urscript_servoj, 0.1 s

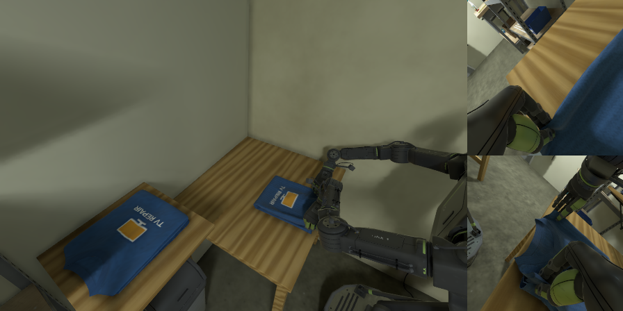R joints 60 36 -76 63 114 -66 -87, 508 -162 834, 0 9 -100, -15 99 9, 1, tips 15 36 126, 21 52 126, 4 53 126, -13 48 122, -28 49 109. L joints 67 8 -93 78 55 -109 155, 467 63 843, 0 -8 -100, -12 -99 8, 0, tips 15 -37 124, 20 -52 126, 4 -51 125, -12 -47 122, -27 -49 110. Torso joints 471. Base. Camera 276 760 1745, 55 -58 -60, -74 -68 -2
servoj([1.0527, 0.6286, -1.3313, 1.1058, 1.9903, -1.1597, -1.5110]) # right
rq_move(251) # right
set_thumb([0.015, 0.036, 0.126]) # right
set_index([0.021, 0.052, 0.126]) # right
set_middle([0.004, 0.053, 0.126]) # right
set_ring([-0.013, 0.048, 0.122]) # right
set_little([-0.028, 0.049, 0.109]) # right
servoj([1.1741, 0.1462, -1.6194, 1.3685, 0.9557, -1.9081, 2.7039]) # left
rq_move(255) # left
set_thumb([0.015, -0.037, 0.124]) # left
set_index([0.020, -0.052, 0.126]) # left
set_middle([0.004, -0.051, 0.125]) # left
set_ring([-0.012, -0.047, 0.122]) # left
set_little([-0.027, -0.049, 0.110]) # left
set_torso([0.471])
set_base([0.000, 0.000, 0.0000])

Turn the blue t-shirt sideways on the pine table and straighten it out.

rq_move(255) # right
set_thumb([0.018, 0.071, 0.109]) # right
set_index([0.019, 0.032, 0.117]) # right
set_middle([0.005, 0.044, 0.121]) # right
set_ring([-0.012, 0.048, 0.122]) # right
set_little([-0.028, 0.050, 0.109]) # right
servoj([1.1734, 0.1463, -1.6186, 1.3629, 0.9557, -1.9070, 2.7030]) # left
rq_move(253) # left
set_thumb([0.018, -0.061, 0.114]) # left
set_index([0.020, -0.037, 0.120]) # left
set_middle([0.004, -0.047, 0.122]) # left
set_ring([-0.013, -0.051, 0.122]) # left
set_little([-0.029, -0.053, 0.110]) # left
set_base([0.000, 0.000, 0.0001])
